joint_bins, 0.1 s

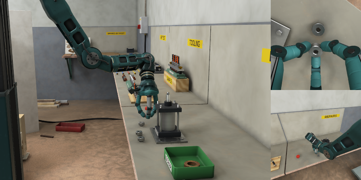R joints -14 24 67 -39 -103 -76, 495 32 49, 0 0 -100, 9 100 0, 20, tips 0 -19 152, 16 9 152, -15 9 152. Torso joints 821. Base. Camera 192 -1298 433, 18 96 -20, 98 -18 -1

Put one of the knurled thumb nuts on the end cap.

133 128 143 124 119 115 9 128 128 128 128 128 128 128 128 128 128 128 128 128
